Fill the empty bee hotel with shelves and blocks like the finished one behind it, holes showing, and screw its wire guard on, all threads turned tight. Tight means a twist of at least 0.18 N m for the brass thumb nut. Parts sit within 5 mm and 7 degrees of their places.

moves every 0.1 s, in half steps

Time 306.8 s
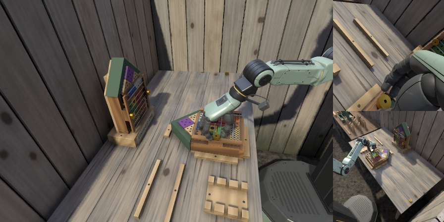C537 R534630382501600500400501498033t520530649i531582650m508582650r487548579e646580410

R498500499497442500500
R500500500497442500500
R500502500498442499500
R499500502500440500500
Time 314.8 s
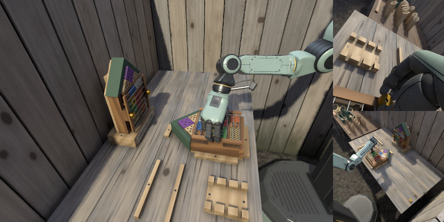C537 R534631382501600501438501422018t519537648i531573650m508575649r487548574e632576415

R500502500502568501500t502515495i498493497m499492497r500500497
R500502500502566501500t503517495i498492497r500501497
R500502500500562503500t503516495r500501497
R500500500500558503500i499492498m500492497r500501497
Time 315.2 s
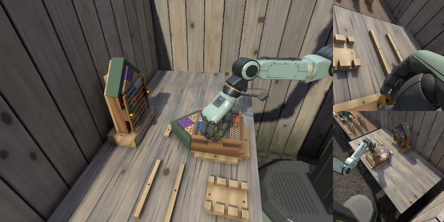C537 R534631382501600500409501459017t520538648i531574649m507575649r487549570e643580413

R500500500500556500500t502516495
R499502502500556500500r500501498
R499502502502556501500
R500500500503556500500
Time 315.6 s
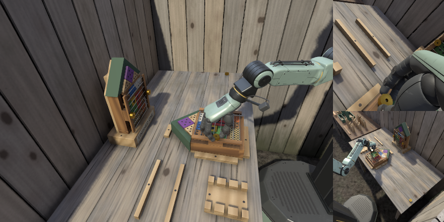C537 R534631382500600500400500501017t520538648i531574650m507574649r487550568e647581411

R500500500503558500500r499502499
R499502502502562501500
R499502502500564500500
R500500500500566500500
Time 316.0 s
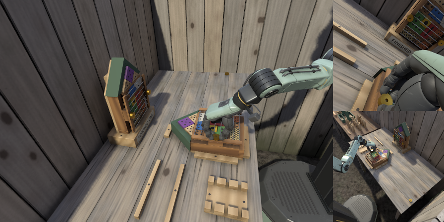C537 R534631382500600500409500541017t520538648i531574650m507574649r486552567e643579406

R499500502501572498500
R499502502501576498500
R502502501501578498500
R502500501501578498500
